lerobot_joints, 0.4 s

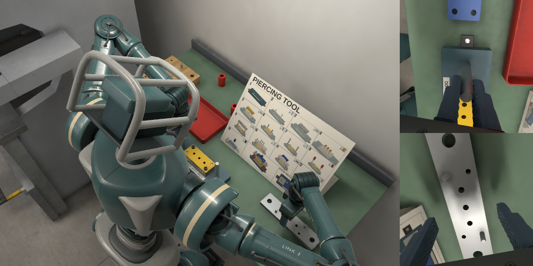R joints 98 81 -116 128 -101 76 -34, 324 -332 57, 0 -1 -100, -99 13 0, 76. L joints 115 38 -122 135 -87 65 -16, 304 136 109, 1 0 -100, 96 -29 1, 15. Torso joints 419. Base. Camera -225 -448 1160, 44 41 -80, 66 -75 -2
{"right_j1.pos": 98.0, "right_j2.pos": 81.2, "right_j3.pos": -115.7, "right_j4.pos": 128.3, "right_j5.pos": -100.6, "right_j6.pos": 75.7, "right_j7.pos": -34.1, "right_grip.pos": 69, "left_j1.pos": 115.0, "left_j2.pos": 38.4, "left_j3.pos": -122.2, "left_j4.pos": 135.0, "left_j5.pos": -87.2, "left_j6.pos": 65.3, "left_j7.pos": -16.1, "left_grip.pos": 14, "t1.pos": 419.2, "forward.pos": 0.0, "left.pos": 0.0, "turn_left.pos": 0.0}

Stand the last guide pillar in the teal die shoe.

{"right_j1.pos": 98.0, "right_j2.pos": 81.1, "right_j3.pos": -115.6, "right_j4.pos": 128.3, "right_j5.pos": -100.5, "right_j6.pos": 75.7, "right_j7.pos": -34.2, "right_grip.pos": 69, "left_j1.pos": 114.7, "left_j2.pos": 38.3, "left_j3.pos": -122.3, "left_j4.pos": 134.9, "left_j5.pos": -87.6, "left_j6.pos": 65.2, "left_j7.pos": -15.9, "left_grip.pos": 26, "t1.pos": 419.0, "forward.pos": 0.0, "left.pos": 0.2, "turn_left.pos": 0.0}
